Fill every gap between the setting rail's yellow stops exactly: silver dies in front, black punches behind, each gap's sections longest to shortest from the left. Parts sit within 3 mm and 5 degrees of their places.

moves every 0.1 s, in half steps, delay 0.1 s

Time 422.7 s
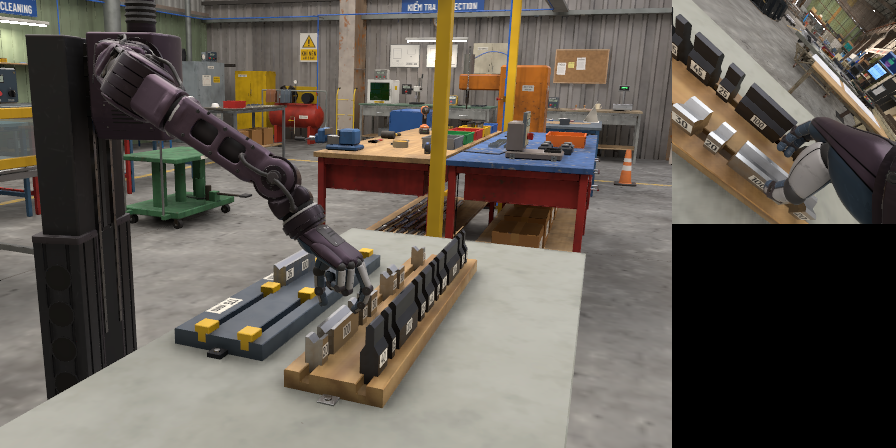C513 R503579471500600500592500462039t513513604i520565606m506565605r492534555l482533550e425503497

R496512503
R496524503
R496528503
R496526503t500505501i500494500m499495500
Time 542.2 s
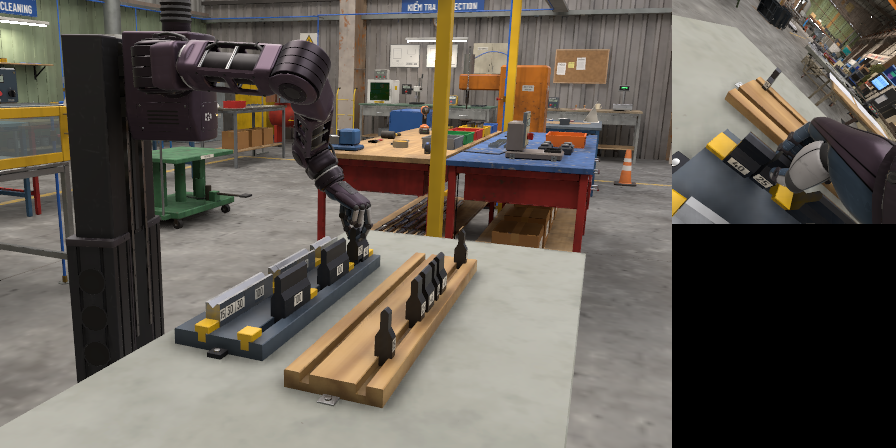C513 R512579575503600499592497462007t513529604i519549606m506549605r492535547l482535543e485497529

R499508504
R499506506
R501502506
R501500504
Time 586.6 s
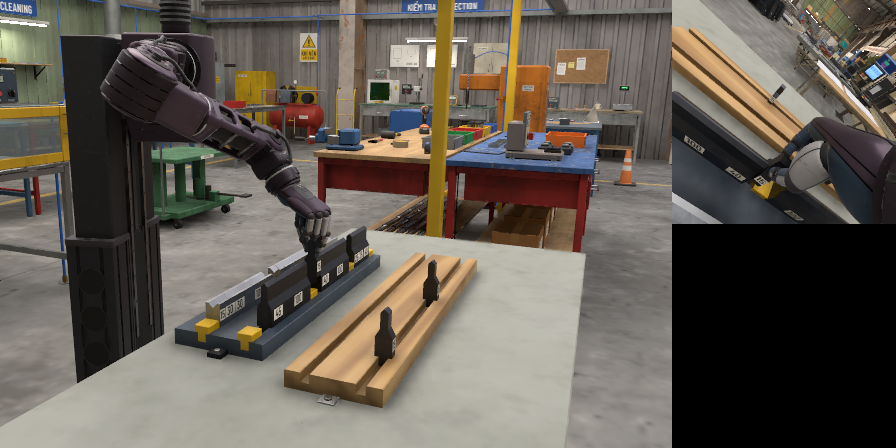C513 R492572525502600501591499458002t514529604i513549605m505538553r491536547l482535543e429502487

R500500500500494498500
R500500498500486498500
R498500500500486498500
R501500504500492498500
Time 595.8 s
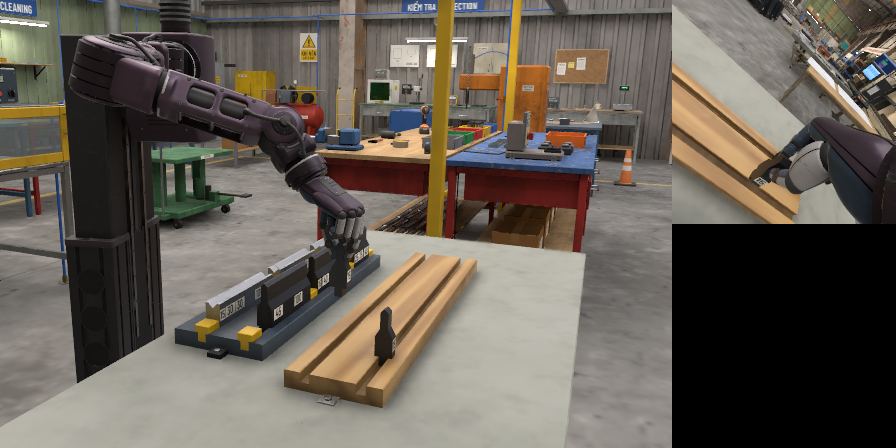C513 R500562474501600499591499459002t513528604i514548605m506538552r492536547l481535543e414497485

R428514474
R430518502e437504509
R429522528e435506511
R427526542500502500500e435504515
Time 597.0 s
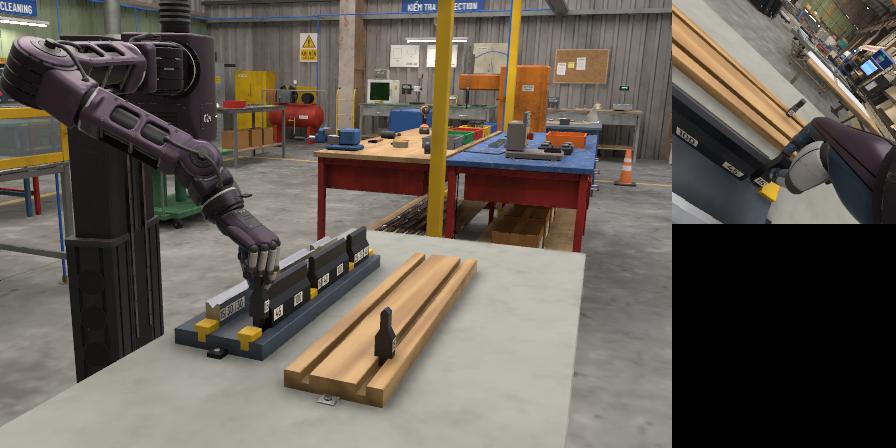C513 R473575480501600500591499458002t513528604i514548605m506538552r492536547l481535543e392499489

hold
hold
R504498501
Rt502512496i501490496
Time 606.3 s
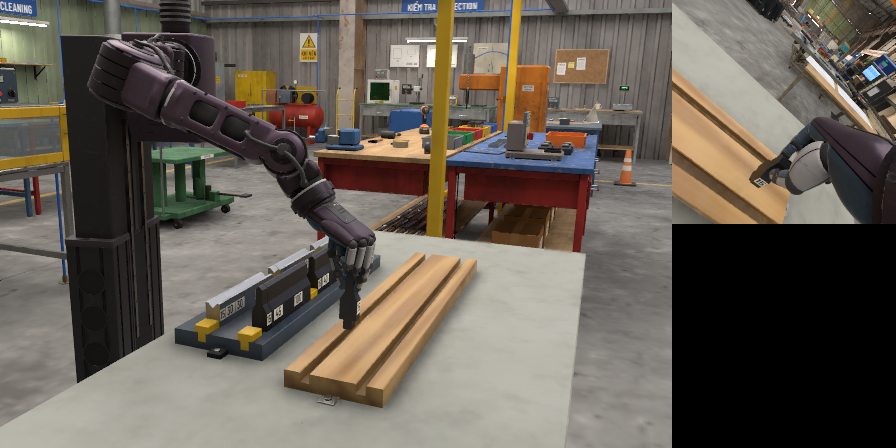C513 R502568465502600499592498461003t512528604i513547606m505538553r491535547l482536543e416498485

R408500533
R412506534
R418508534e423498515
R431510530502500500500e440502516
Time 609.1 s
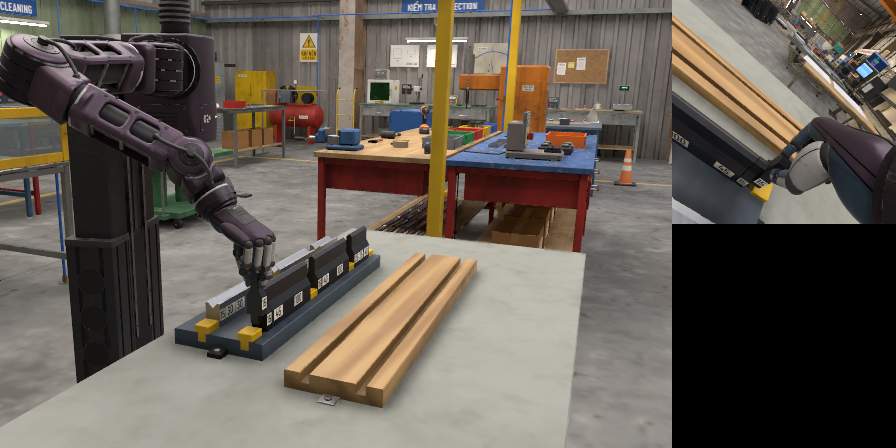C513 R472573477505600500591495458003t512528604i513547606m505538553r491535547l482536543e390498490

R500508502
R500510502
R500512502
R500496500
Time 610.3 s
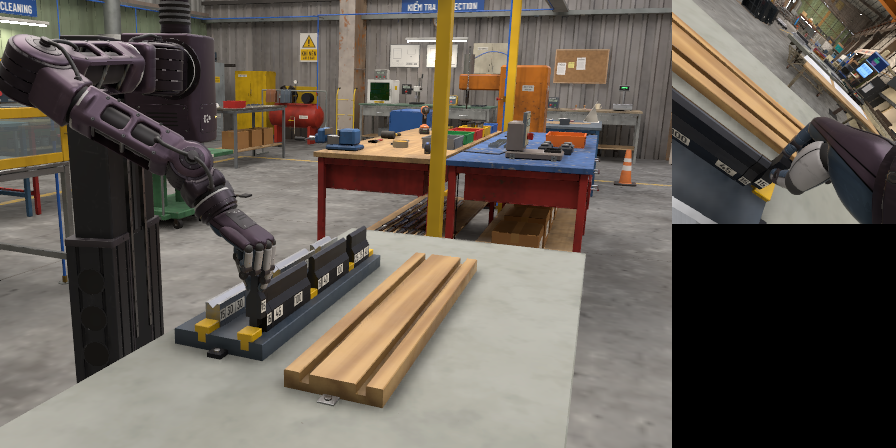C513 R472574477505600500591495458002t512528604i513547606m505538553r491535547l482536543e390498490

R500488502
R500490502
hold
hold
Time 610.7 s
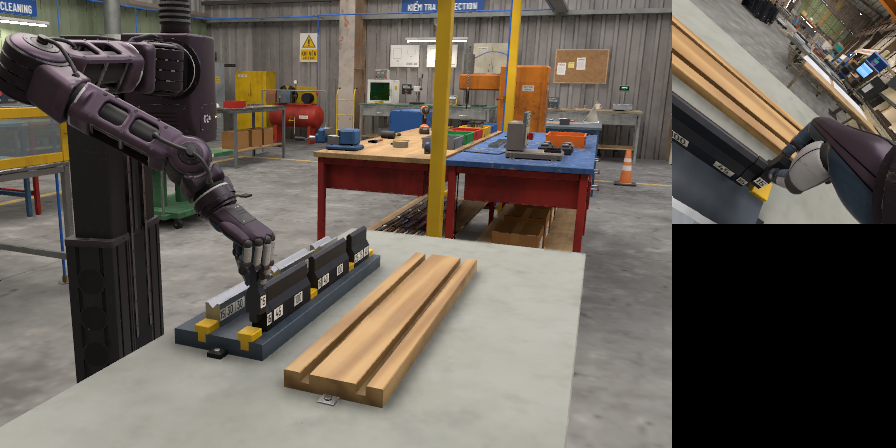C513 R472572477505600500591495458003t513527604i513547606m505538553r491536547l482536543e389497490

hold
R500500502502496500500
R500502500504490499500
R502500500504490497500
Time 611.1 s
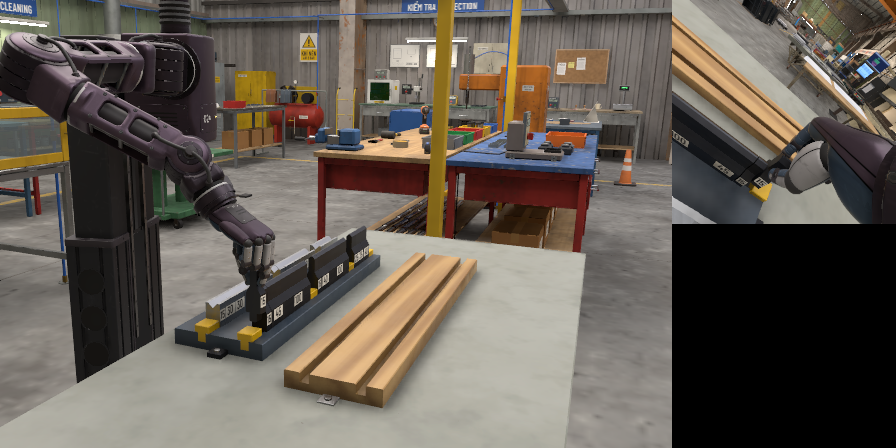C513 R472573477505600502592496460003t514527604i513547606m505538553r491536547l482536543e390496490

R503498504502494498500t501512496
R503500506
R501504504
R501506504
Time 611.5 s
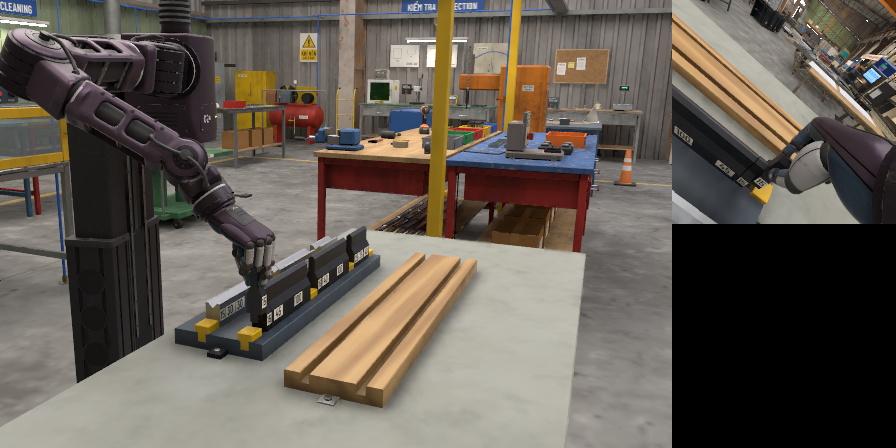C513 R472573477506600503593495464003t513528604i513547606m505538553r491536547l482536543e390496489

R500508502
R500508502
R500508502
R500510502
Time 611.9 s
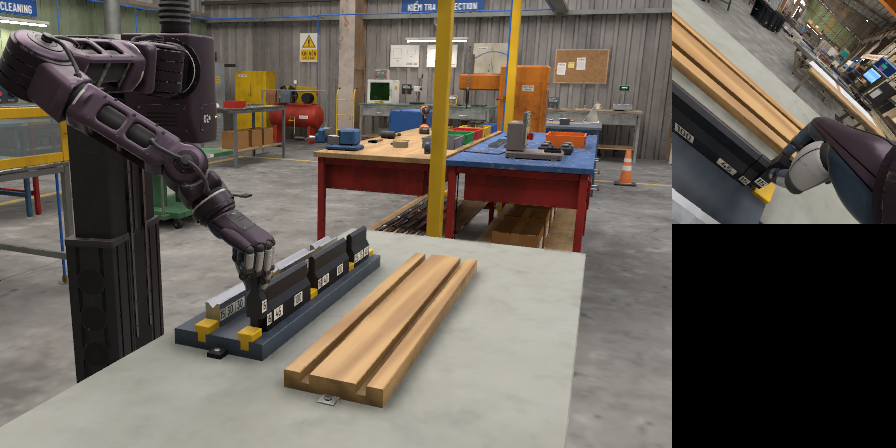C513 R472575477506600503593495464002t513528604i513547606m505538553r491536547l482536543e391497489

R500498502
hold
hold
hold
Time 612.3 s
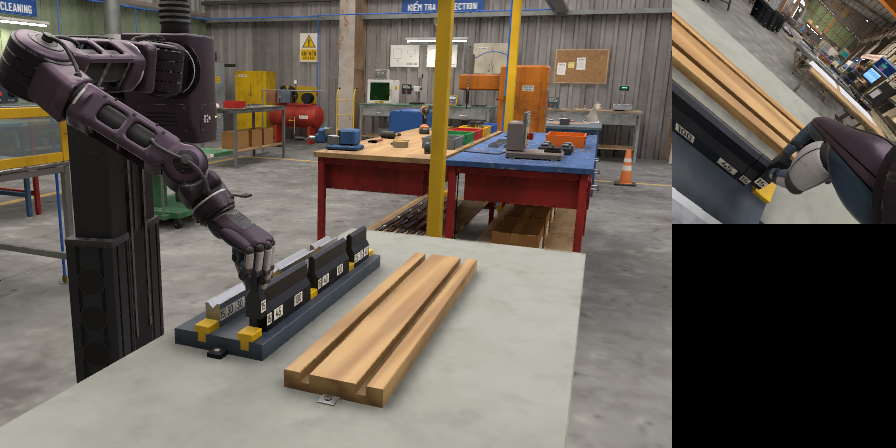C513 R472575477506600503593495464002t513528604i513547606m505538553r491536547l482536543e391496489

Rt500511496
hold
hold
R502498502
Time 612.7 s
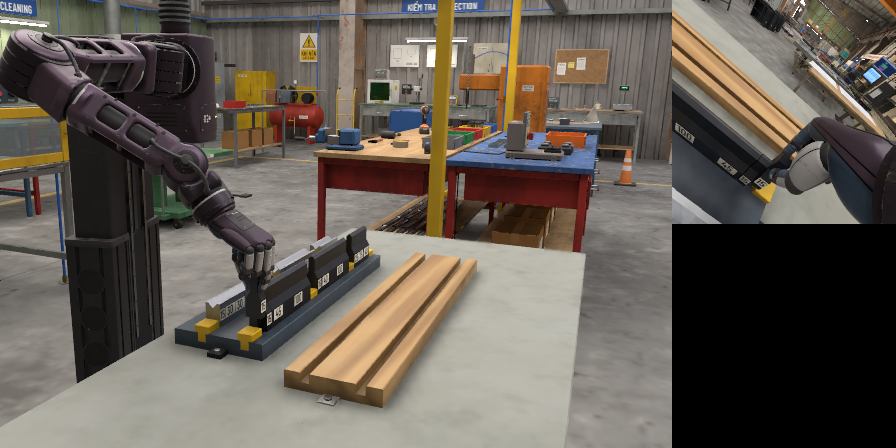C513 R472575477506600503593495464002t513528604i513547606m505538553r491536547l482536543e391496489

R502494502
R500490502
R498490502
R500492502
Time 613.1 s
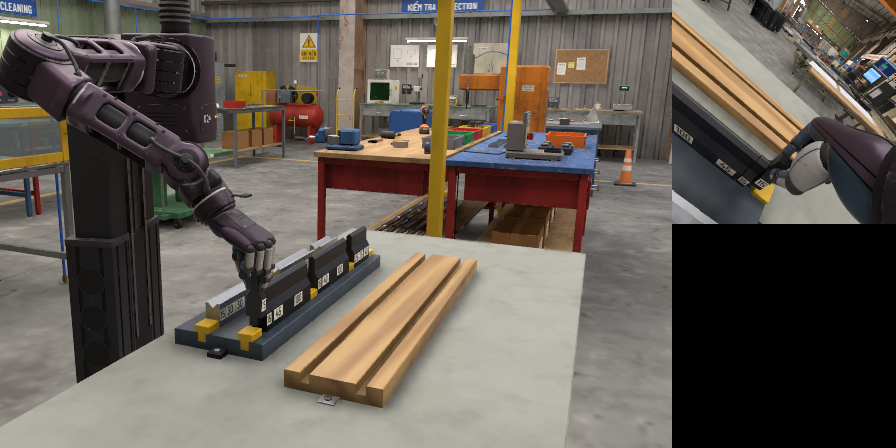C513 R472574477506600503593495464002t512528604i513547606m505538553r491536547l482536543e390496489

hold
hold
hold
R500500502500504498500
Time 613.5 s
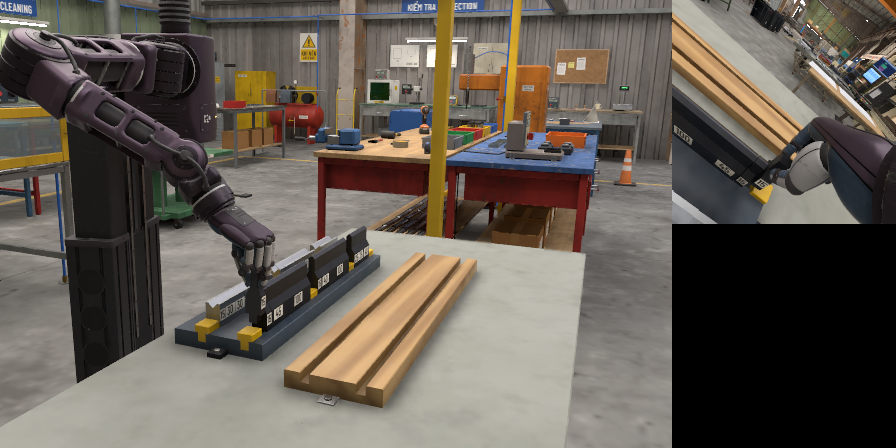C513 R472573477506600503593495464002t512528604i513547606m505538553r491536547l482536543e390496489

R500502500501510496500
R500500502501508496500
R503500506
R503500508
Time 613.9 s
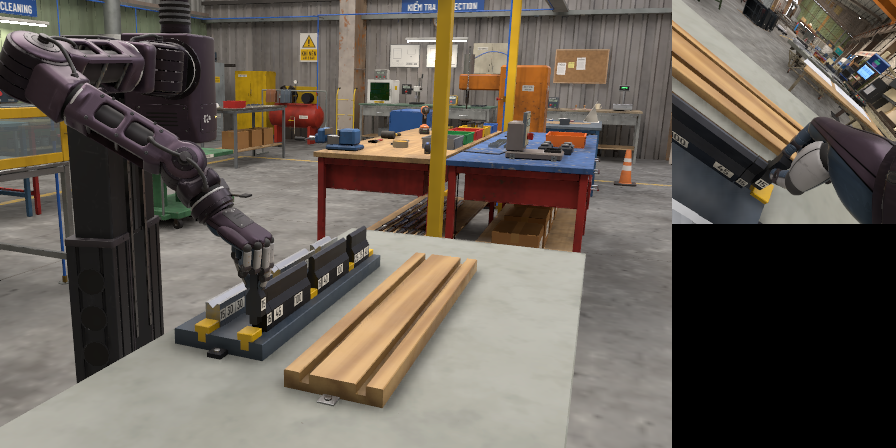C513 R472573477509600504591493460002t512528604i513547606m505538553r491536547l482536543e389497490

R503504506
R501508504
R500508502
R500508502
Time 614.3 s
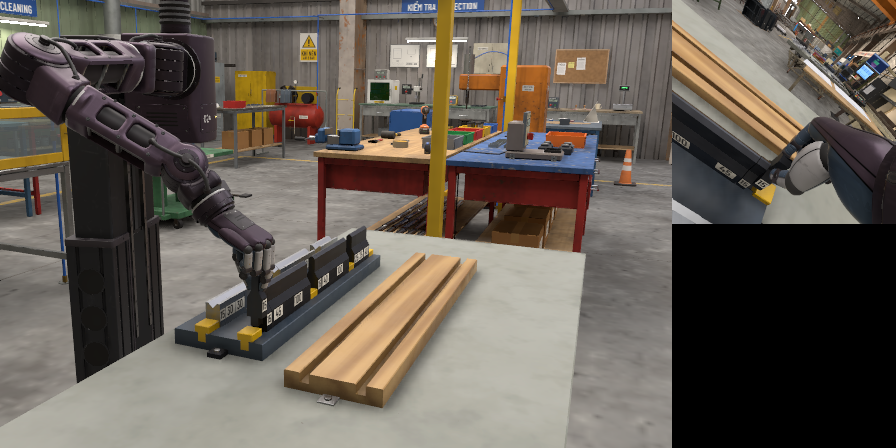C513 R472575477509600504591493460002t512528604i513547606m505538553r491536547l482536543e390498490

R500510502
R500498500
hold
hold
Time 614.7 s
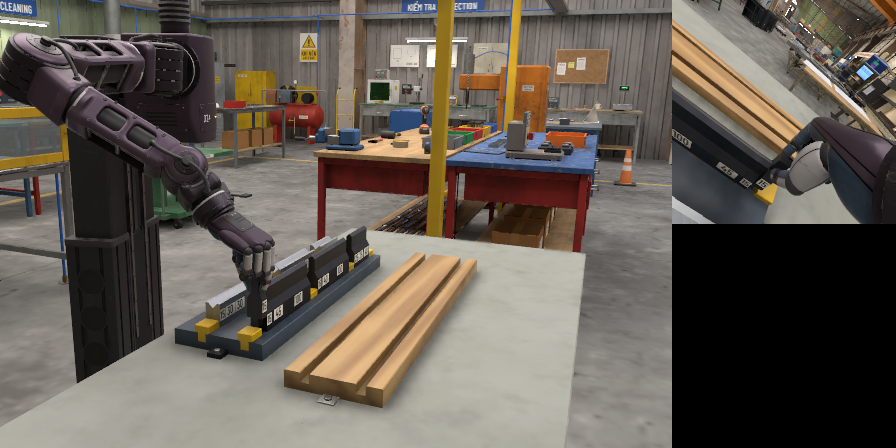C513 R472575477509600504591493460002t512528604i513547606m505538553r491536547l482536543e390497490

hold
hold
hold
R502496502
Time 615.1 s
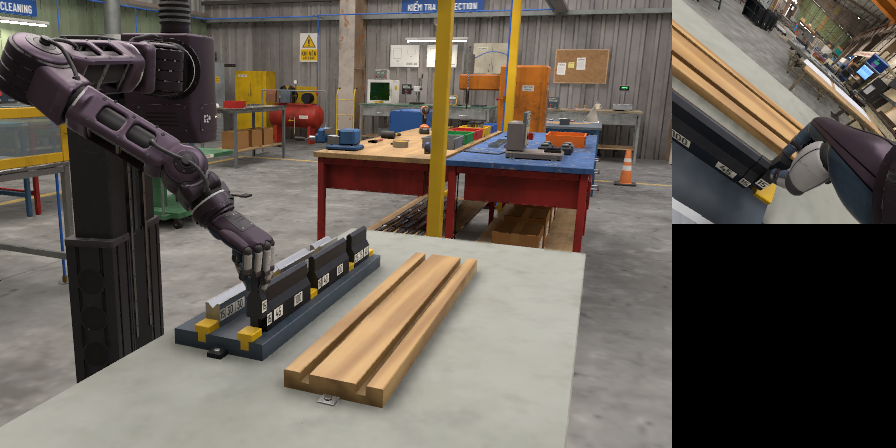C513 R472575477509600504591493460002t512528604i513547606m505538553r491536547l482536543e390497490

R502494502
R500492502
R500492502
R500494502
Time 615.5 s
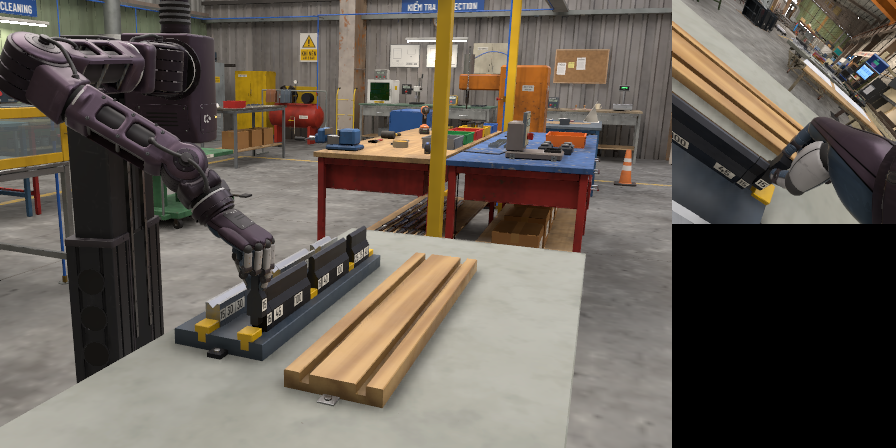C513 R472574477509600504591493460002t512528604i513547606m505538553r491536547l482536543e389497490

hold
hold
R498498498507504495500
R495500495515504490500
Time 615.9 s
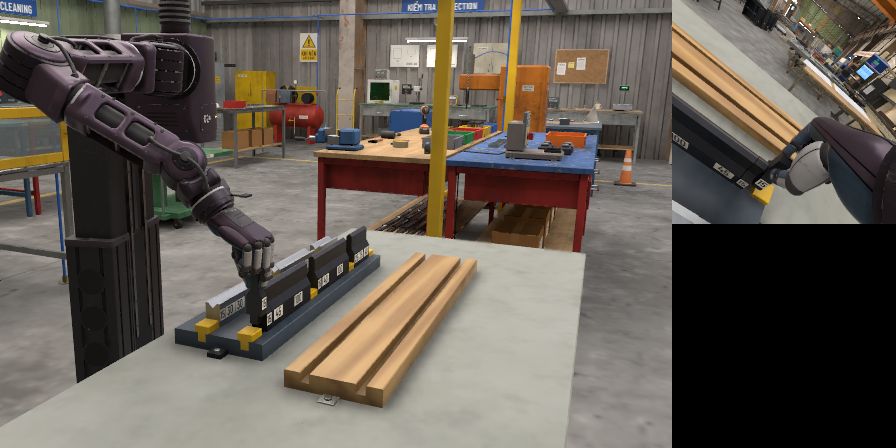C513 R472573477510599506591493459002t512528604i513547606m505538553r491536547l482536543e389497490

R493500491519502489500
R494500487521502489500t502511497
R496500484517504492500e504494497
R499502490513502494500
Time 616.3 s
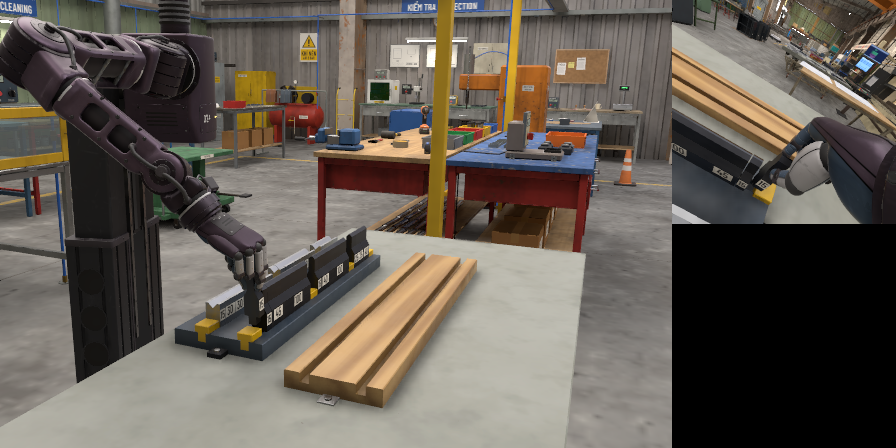C513 R470574474517597519589493456003t512528604i513547606m505538553r491536547l482536543e391493489

R500500498515498494500
R498502500513498494500
R500500502509500495500
R501498504506500497500
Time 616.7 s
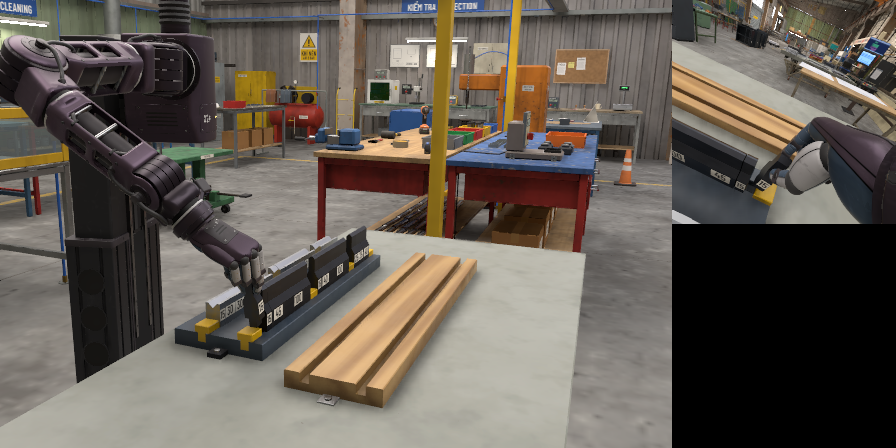C513 R470574473521594528589493455003t512528604i513547606m505538553r491536547l482536543e388499490

hold
hold
R500498502
hold
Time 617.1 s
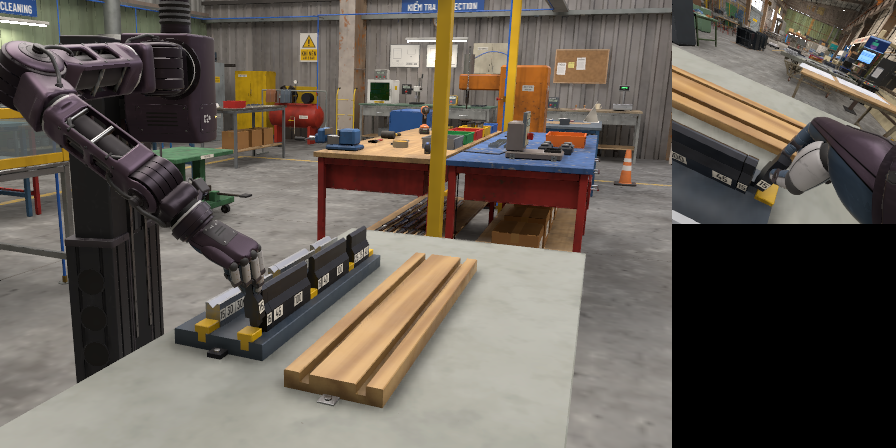C513 R470574473522593529589493456003t512528604i513547606m505538553r491536547l482536543e387500491

hold
R500500500506498499500
R500500500514496498500
R500498500517498494500
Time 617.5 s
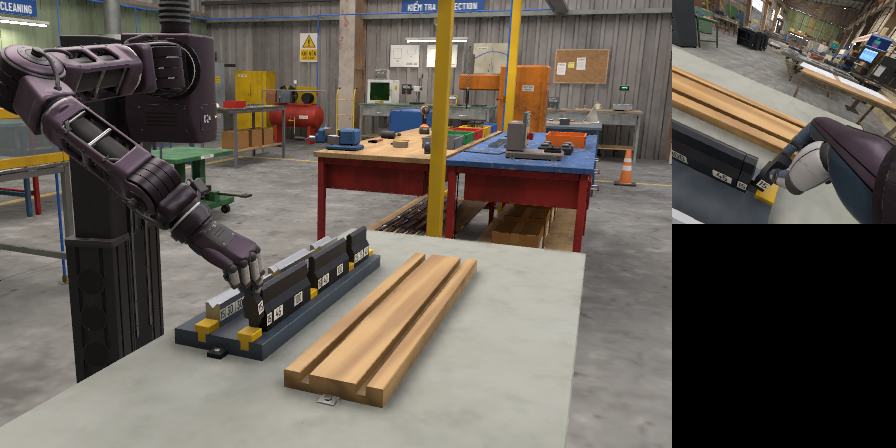C513 R470575473522592534590495457003t512528604i513547606m505538553r491536547l482536543e387503491

R498500498517500492500
R498502500515500494500
R500502502510500497500
R500502502504500497500
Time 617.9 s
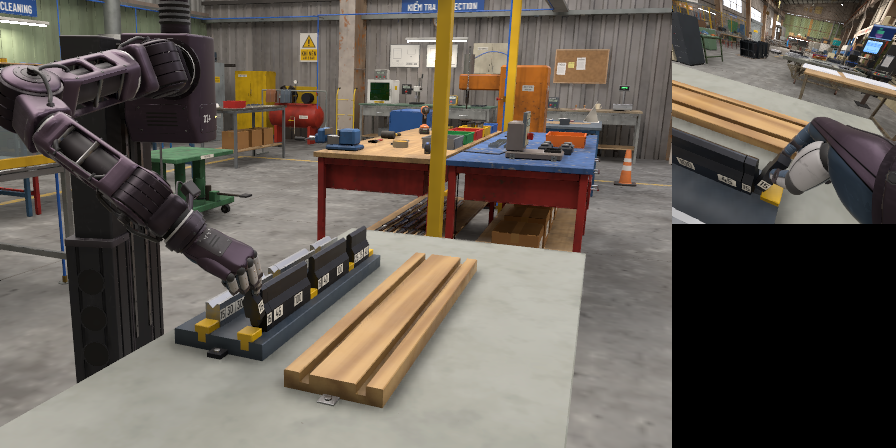C513 R470575473526586543590495456003t512528604i513547606m505538553r491536547l482536543e386509492

R500502502502500498500
R500502502502500500500
R500502502
hold
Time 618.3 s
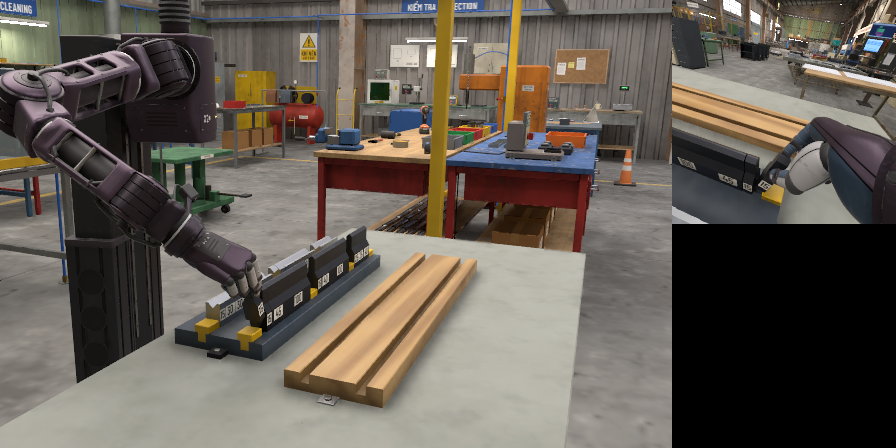C513 R470576473526586544590495456003t512528604i513547606m505538553r491536547l482536543e386510493

hold
R503498504
R503500504
R503500506496498503500
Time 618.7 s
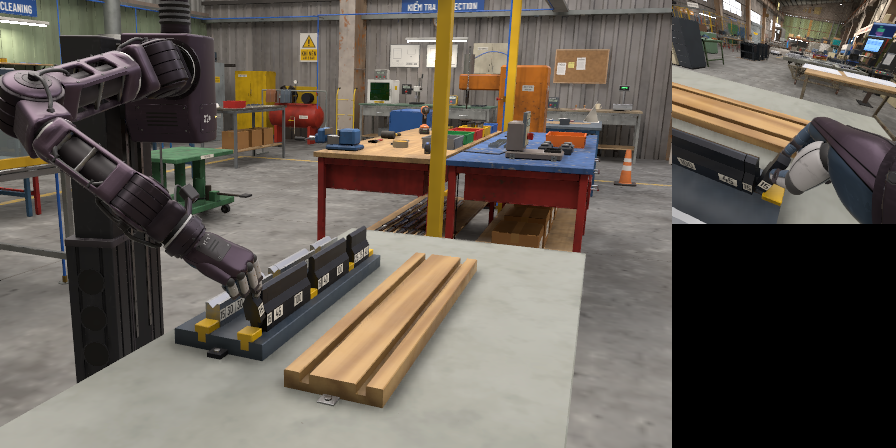C513 R470576473526586544590495456003t512528604i513547606m505538553r491536547l482536543e386510493

R503500508493498505500
R503500510491500505500
R505498509487502506500
R506498513483500508500
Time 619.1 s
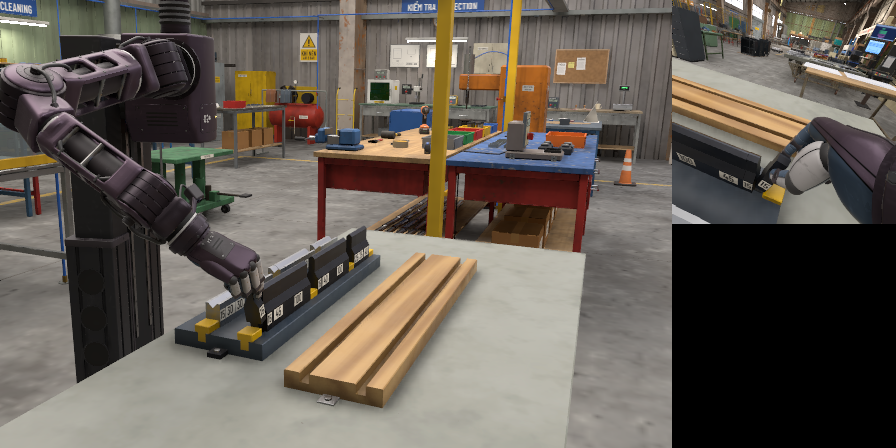C513 R471577474523590538590495457003t512528604i513547606m505538553r491536547l482536543e387506491

R504498514483500508500
R506498513483500508500
R503500508481502509500
R506502513485500506500
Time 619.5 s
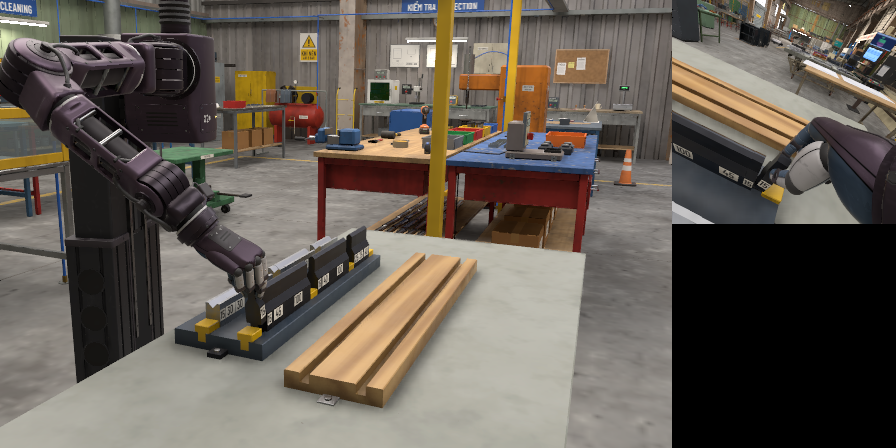C513 R471577475517596524590495457003t512528604i513547606m505538553r491536547l482536543e392496489

R507504521491498505500e517480494
R506502517491498505500e502502498
R503502510490500503500e498510498
R501506506e498508498
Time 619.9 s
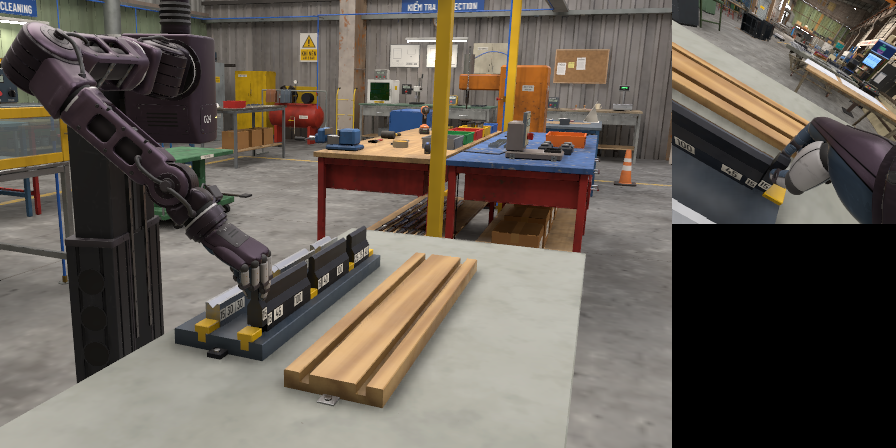C513 R472578477514597519591495458003t512528604i513547606m505538553r491536547l482536543e394495488

R501508506496500501500e502508498
R503508506498500500500e506506499
R501510504
R501510504
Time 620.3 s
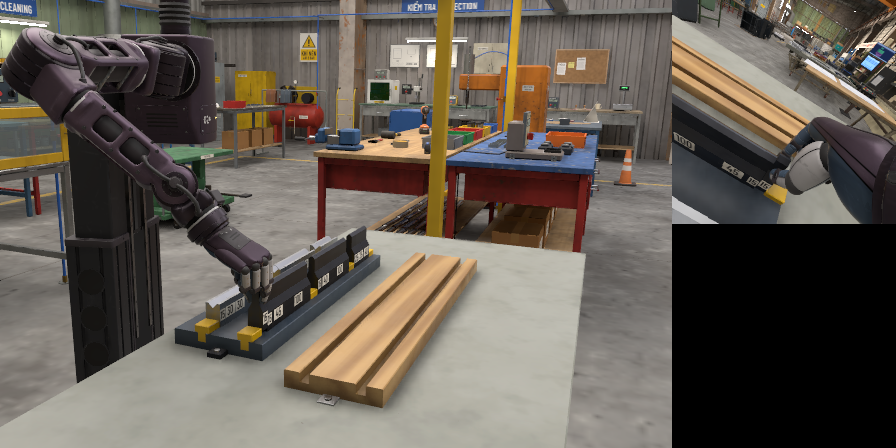C513 R472580478514598517591495458003t512528604i513547606m505538553r491536547l482536543e394496488

R501508504t503512497
R500506502
hold
R501502504
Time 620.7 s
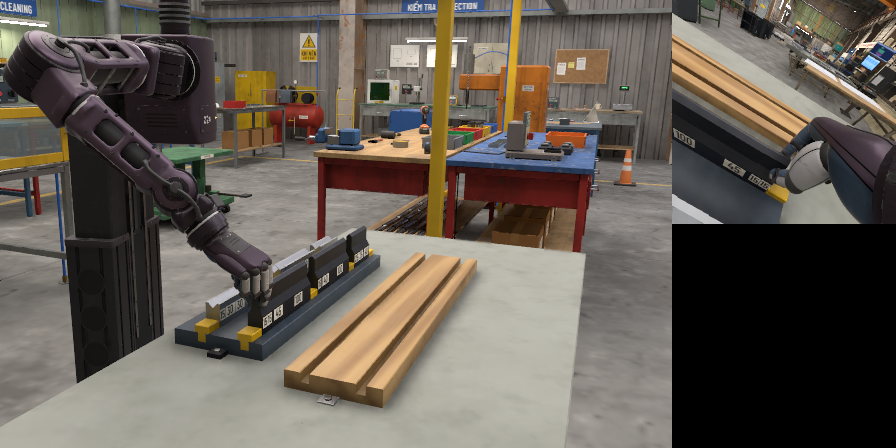C513 R472581478514597517591494458002t513528604i513547606m505538553r491536547l482536543e394497488

hold
hold
R500500502t502509497i502491496
Rt501503499i501496499
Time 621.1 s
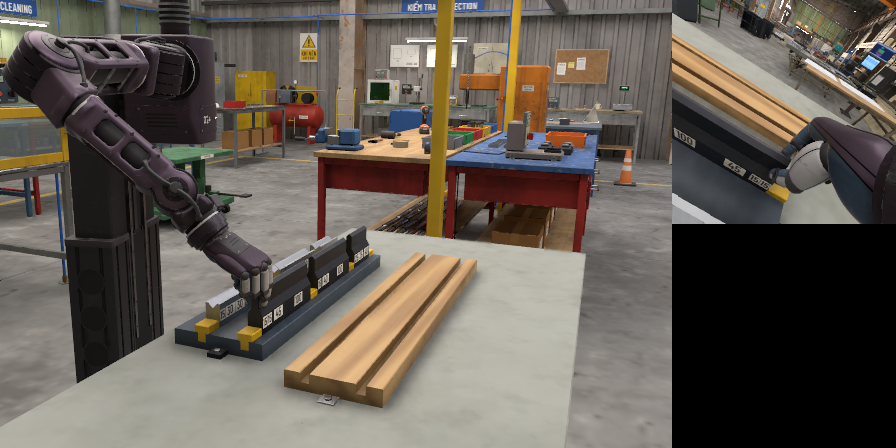C513 R472581478514598517591494458002t513528604i514547606m505538553r491536547l482536543e394497488

Rt500499500i500501500
Rt500497500i499503500
R500500502t500495500i499505500
R502496502t500492500i499510499m500500502r500499503l500500502
R502482502t500496500m500499506l501498504
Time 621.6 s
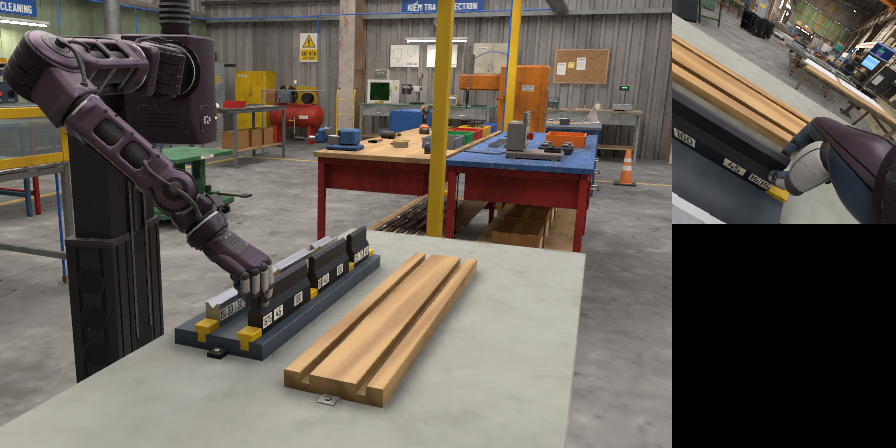C513 R472581477514598517591494458009t513524604i513551606m505538553r491536547l482536543e394497488

R500464502i500505500m500499504r500498504l501497504
R498446500m500499505r500499504l500498504
R495432497i500499500m500501503r500499504l500500502e475460510
R485424482m500501503r500500503l500500502e471462512
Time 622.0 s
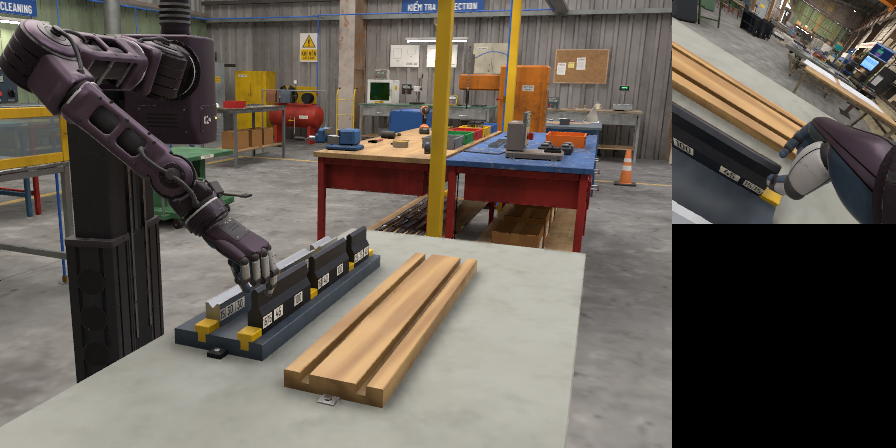C513 R472572477514598517591495458015t513521604i513559605m505537558r491534553l482533548e391490489

R473422465m500500502
R468428458r500500501
R468434458m500500501r500500501l500500501
R475448465m500500501
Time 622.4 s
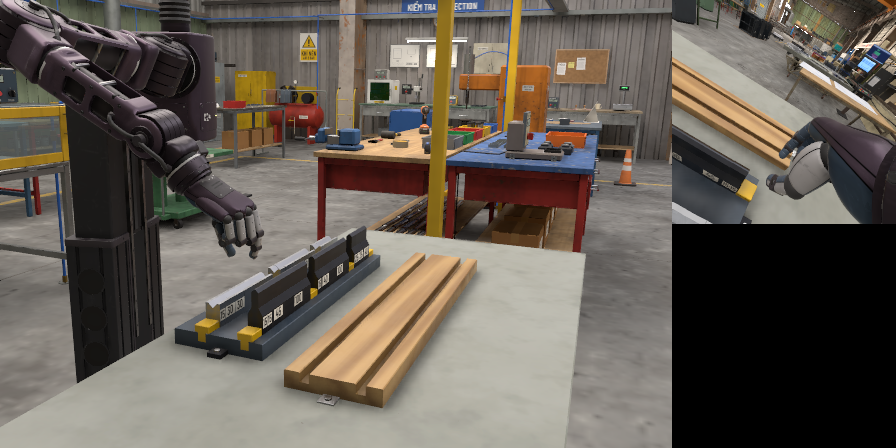C513 R466556469514598517591494458014t513521604i513558605m505537561r491534555l482533549e382486493

R483464476
R492482489
Rm500500501
hold
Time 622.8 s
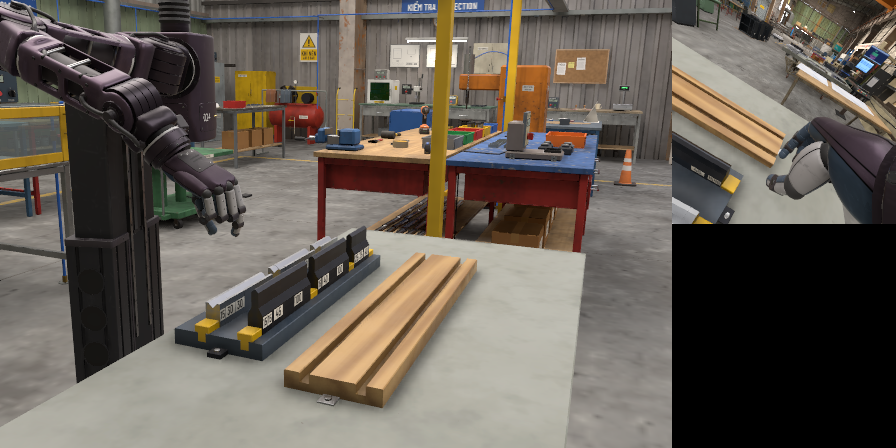C513 R462550464514598517591495458014t513521604i513558605m505537562r491534555l482533550e379486495

hold
hold
hold
hold
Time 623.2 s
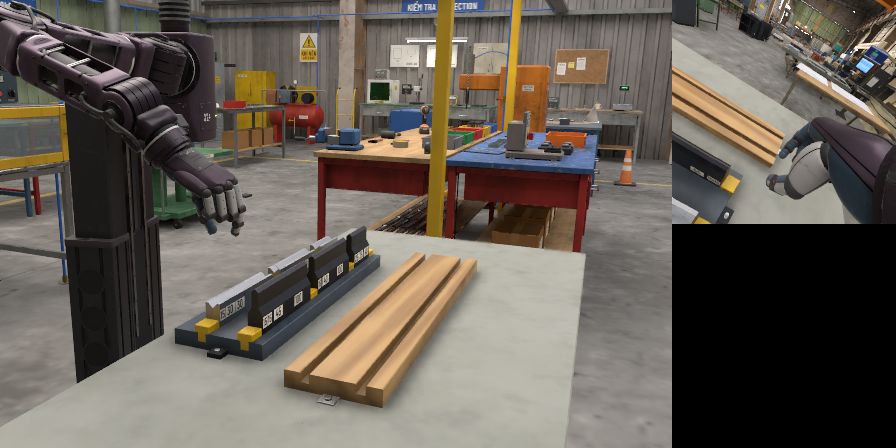C513 R462550464514598517591495458014t513521604i513558605m506537562r491534555l482533550e379486495

hold
hold
hold
hold
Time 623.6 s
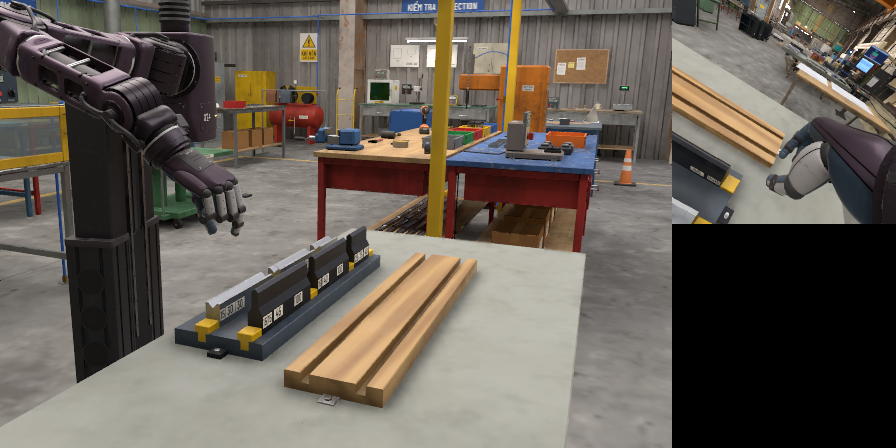C513 R462550464514598517591495458014t513521604i513558605m506537562r491534555l482533550e379486495

done
